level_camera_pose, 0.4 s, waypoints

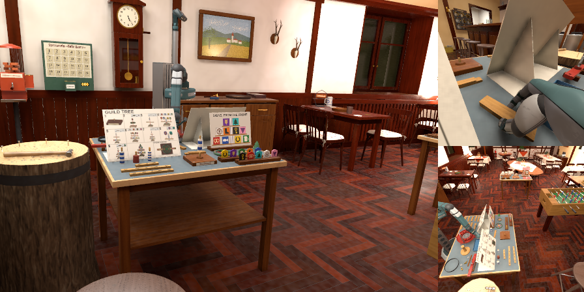R -245 528 2032, 48 81 -34, -58 0 -82, 12, tips 16 27 124, 15 64 125, 6 43 73. Base. Camera 1311, 1 25 97, 100 -5 0
R439632758548581466442500418012t500500500i500500500m500500500 B500500500

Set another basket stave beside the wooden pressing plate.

R439627758548581466442500418000t501517495i502485495m500500496
